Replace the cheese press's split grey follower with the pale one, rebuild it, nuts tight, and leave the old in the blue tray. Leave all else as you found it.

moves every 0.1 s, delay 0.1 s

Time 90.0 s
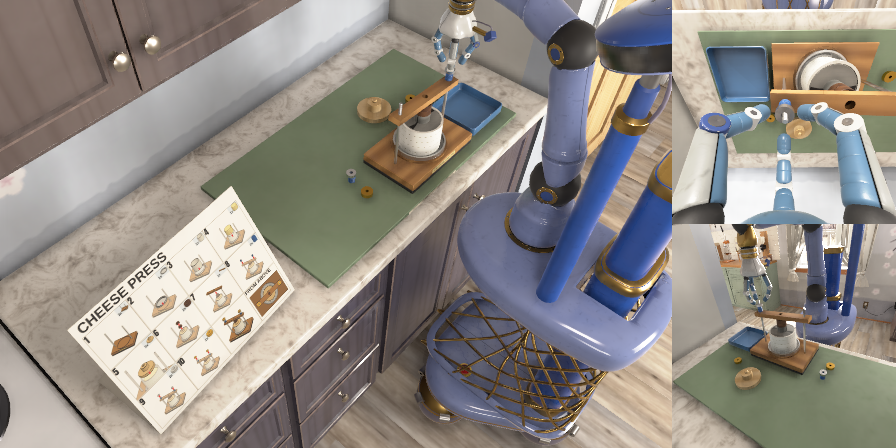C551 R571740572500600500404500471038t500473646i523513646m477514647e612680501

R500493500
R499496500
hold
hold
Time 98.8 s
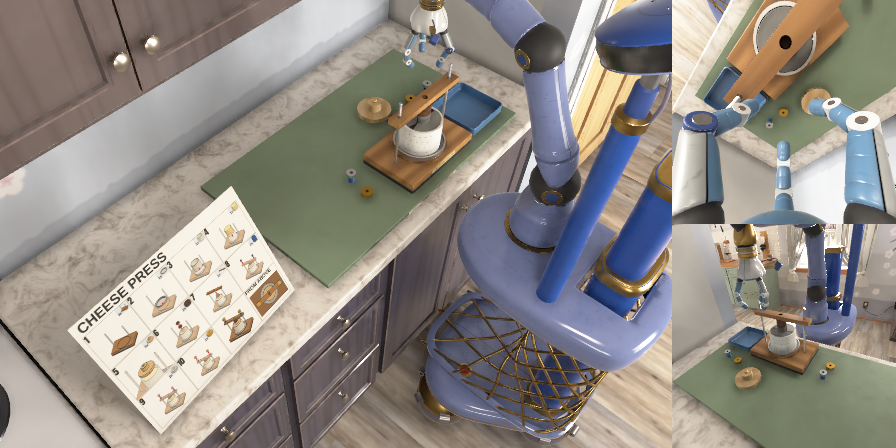C551 R553739571500600502413499550064t500460646i535520647m465520646e599683503

R497511464498514500500
R498511480499511500500
R499509492499507500500
R500505498
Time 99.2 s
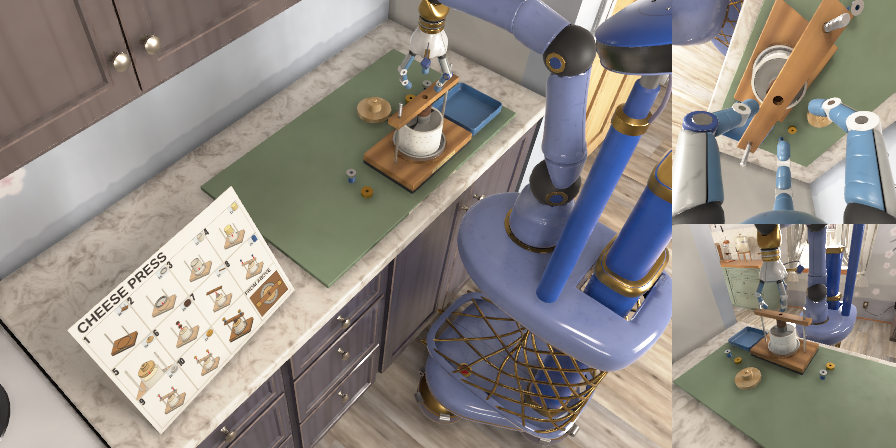C551 R552743556500600501425499566064t500460646i535520647m465520646e609680497

R500503499
R500501499500500500500
hold
hold
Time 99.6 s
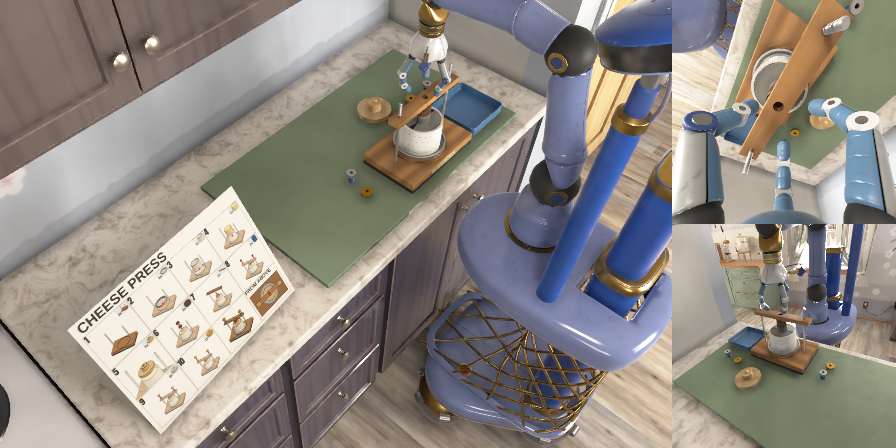C551 R552745555500600500427500568064t500460646i535520647m465520646e609680497

hold
R500504500
R500509500
R500515500
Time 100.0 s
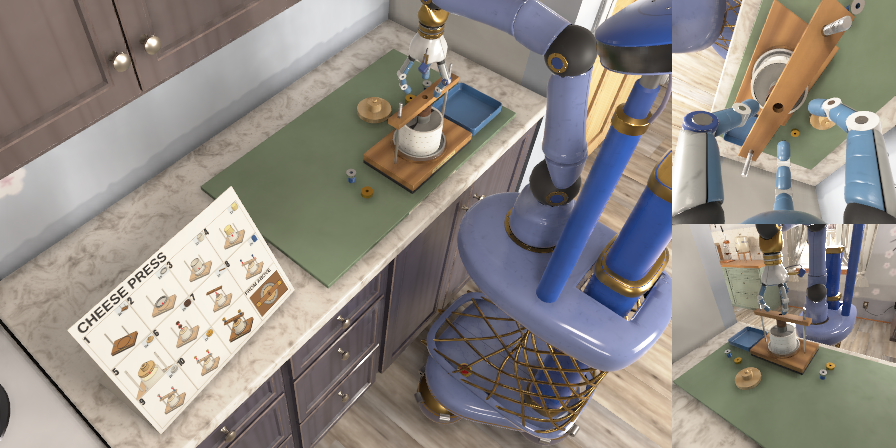C551 R551746555500600500427500568064t500460646i535520647m465520646e609680497

R501519500t500503500i498499500m502499500
R500517500i496498500m503499500
R500511500t500507499i491495498m509495498
R500506500t500501500i498499500m501499500
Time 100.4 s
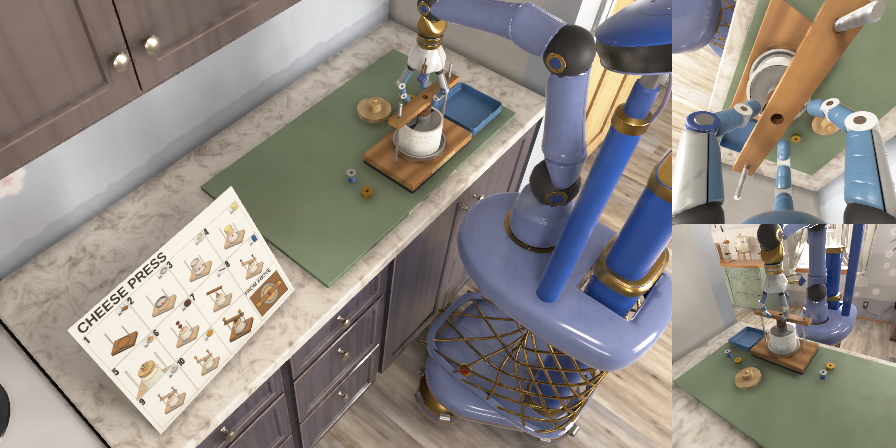C551 R551753555500600500427500568059t500462646i532519647m467519646e609680497

Rt500499500i502501500
Rm497502501
Rt500502501i498499501m502499501
Rt500509500i492495500m508496500
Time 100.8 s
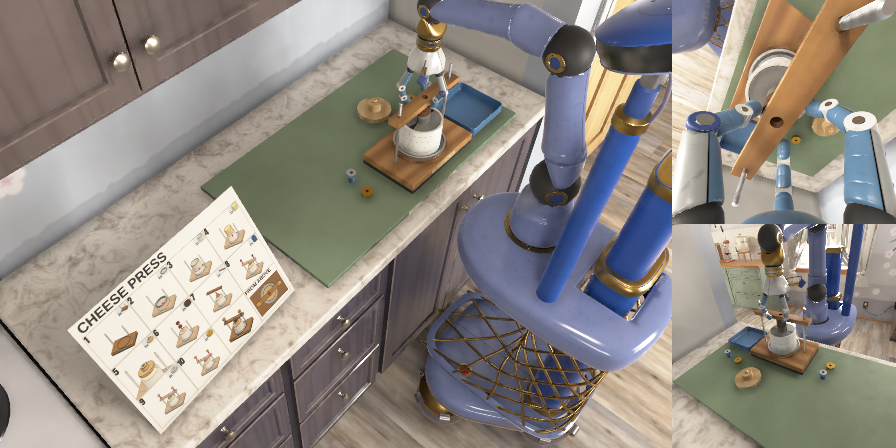C551 R551754555500600500427500568058t500463646i532518646m468518646e608680497

Rt500506500i496498500m505498500
Rt500504499i495497499m506497499
Rt500507497i491495496m509494496
Rt500512495i486491494m513491494
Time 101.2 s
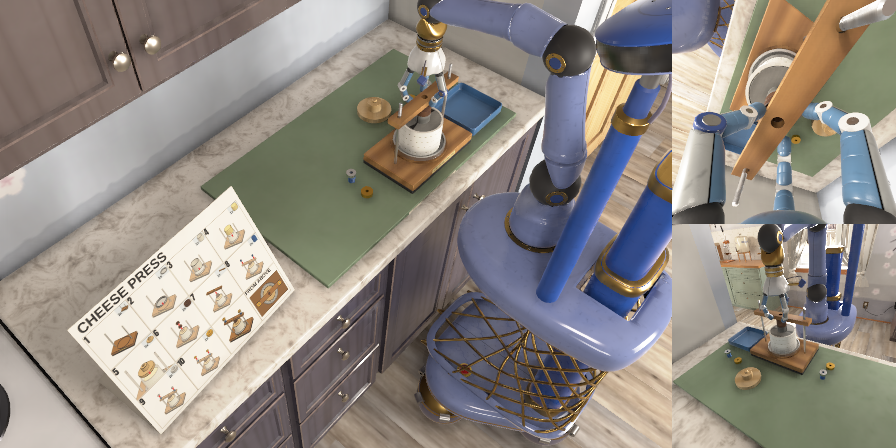C551 R551754555500600500427500568046t500468647i526516646m474516646e608680497

Ri489492495m510492495
Rt500514496i493492497m508492497
Ri497492499m503492499
Ri499492499m502491499
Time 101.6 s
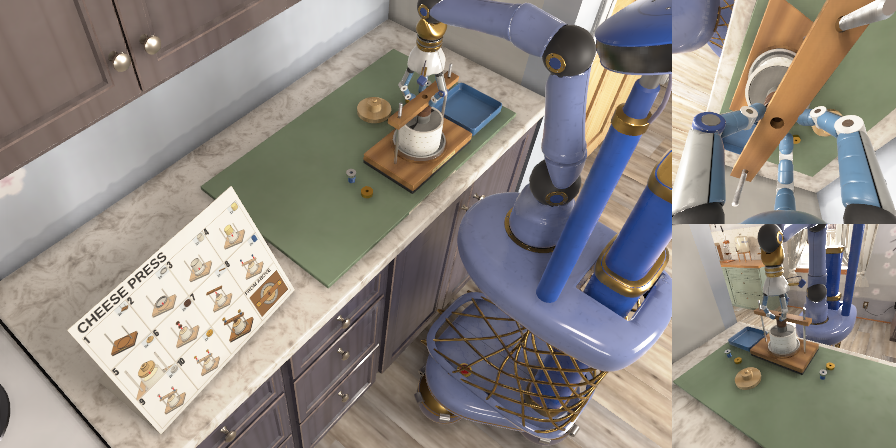C551 R551754555500600500427500568035t500469646i518514644m482514644e608680497

Rt500513496i499491498
R500498500
R500493500i499490498m501490498
R501486500
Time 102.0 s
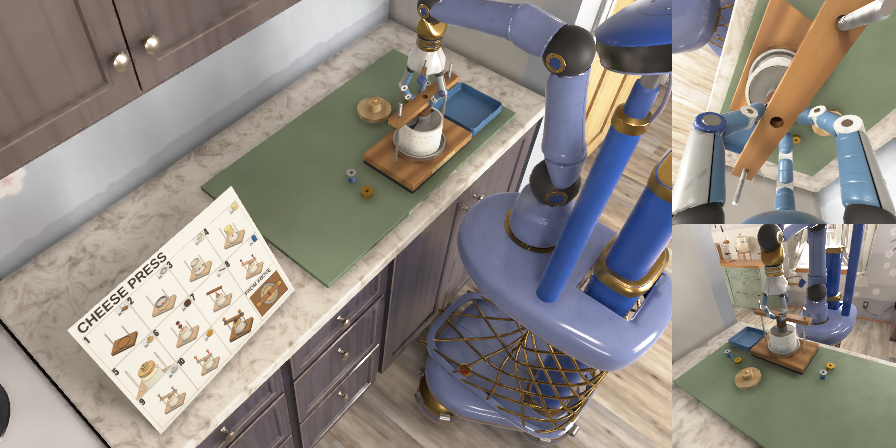C551 R551753555500600500427500568035t500469647i518513644m482513644e608680497

R501474500
R500464500t500514495i500490498m500490498
R499458500
R497459500i501490499m499490498
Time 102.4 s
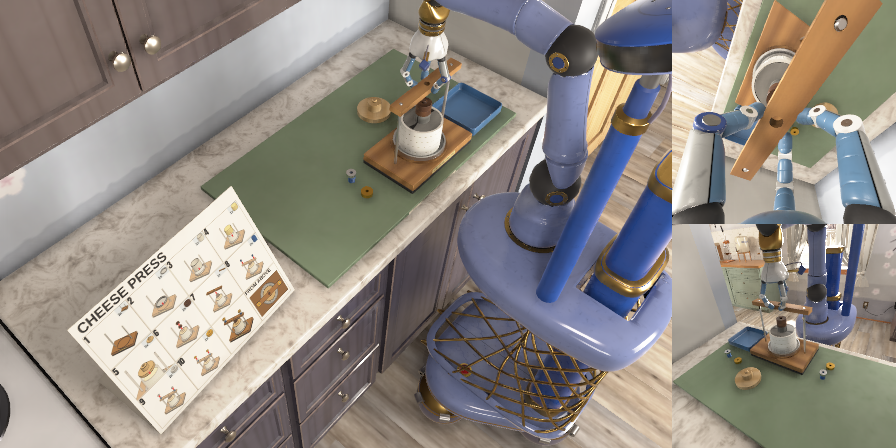C551 R552741555499600501427499568036t500468647i519512644m481513644e610680497

R490471499
R482485498
R471502497
R462515497e467509501
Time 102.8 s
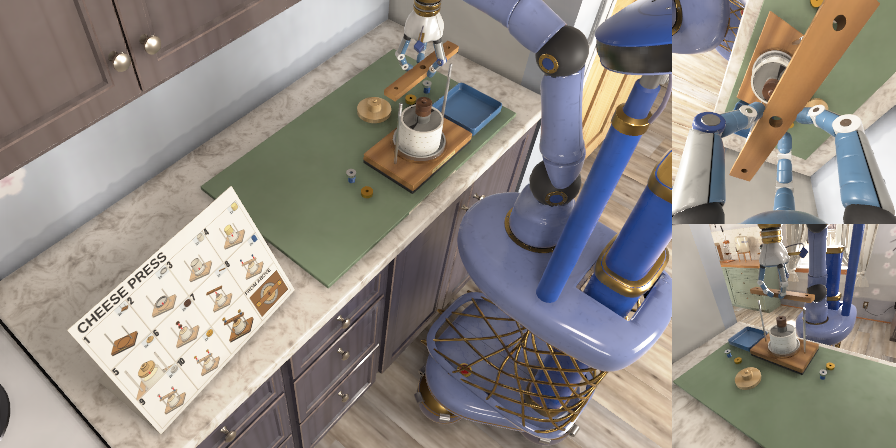C551 R546731554500600500427499568036t500467647i519512645m481512644e605681497

R458524496
R458529495500500500500
R460532496
R461534496
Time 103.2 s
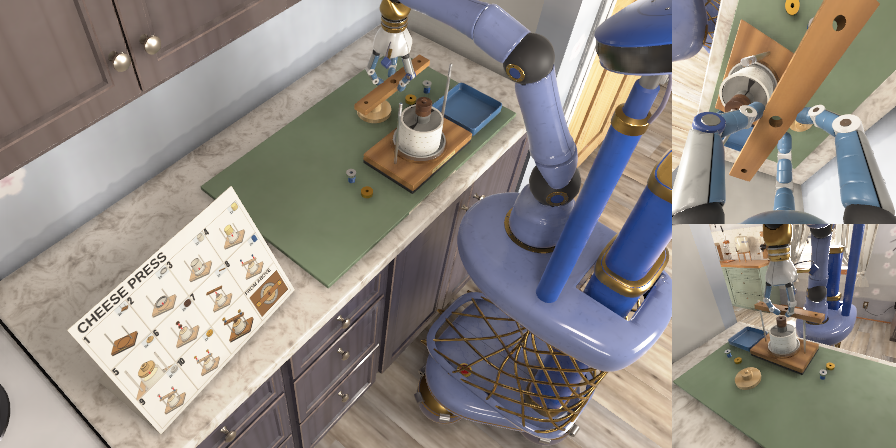C551 R529742553501600500427501568036t500467647i519512645m481512644e591685498

R462536496
R464537497
R467540497
R469542497
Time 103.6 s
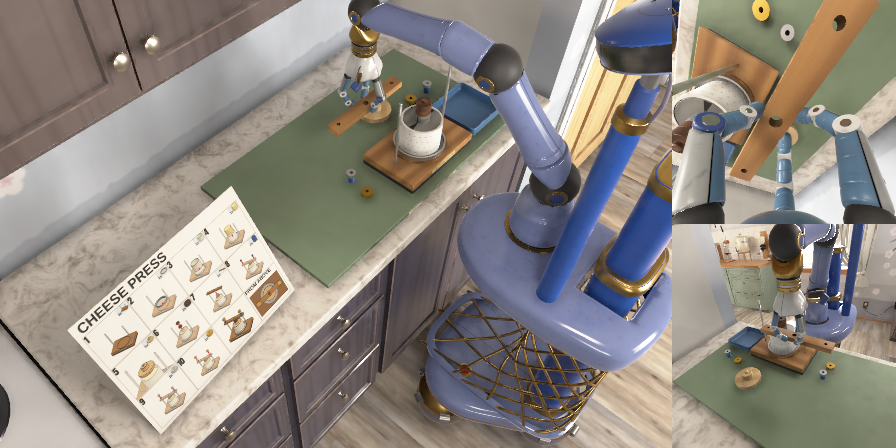C551 R513757551501600500427501568036t500467647i519512645m481512644e578692500

R473545497
R478546498
R482548498
R486549499t500516494i502491498m498491499
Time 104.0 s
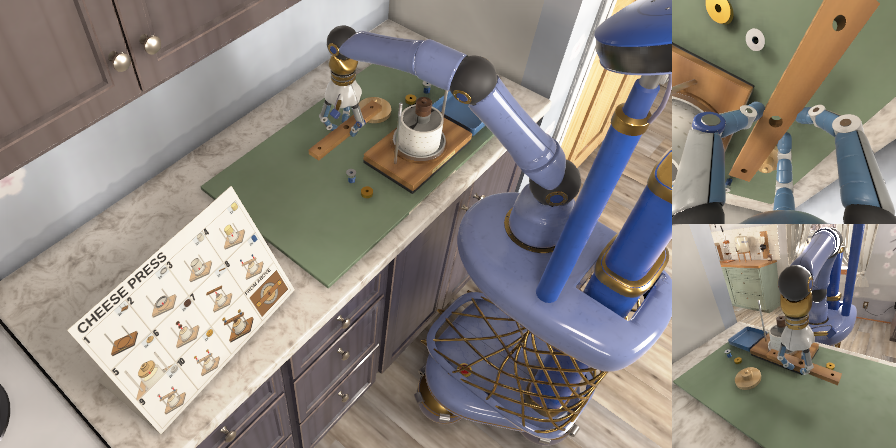C551 R501777550501600500426501568036t500467647i519512645m481512644e567700502

R492546500e484516499
R496541500
R499529499
R500518500t500512496i501494499m499493499
